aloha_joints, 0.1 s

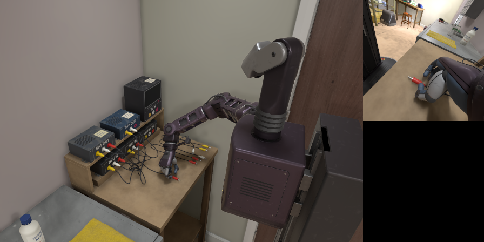R joints 63 59 -99 75 132 -62 -80, 385 -264 815, -34 6 -94, 17 98 0, 10, tips 14 23 91, 15 56 91, 5 36 62, -8 34 55, -18 33 50. Torso joints 709. Base. Camera 56 538 1619, 30 -80 -51, -93 -37 3
[1.091, 1.033, -1.729, 1.313, 2.299, -1.076, -1.402, 0.13, 0.014, 0.023, 0.091, 0.015, 0.056, 0.091, 0.005, 0.036, 0.062, -0.008, 0.034, 0.055, -0.018, 0.033, 0.050, 0.709, 0.000, 0.000, 0.000]

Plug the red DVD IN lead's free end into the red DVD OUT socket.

[1.050, 1.027, -1.723, 1.301, 2.305, -1.043, -1.418, 0.13, 0.015, 0.023, 0.090, 0.014, 0.056, 0.091, 0.005, 0.036, 0.062, -0.008, 0.034, 0.056, -0.018, 0.033, 0.050, 0.709, 0.000, 0.000, 0.000]
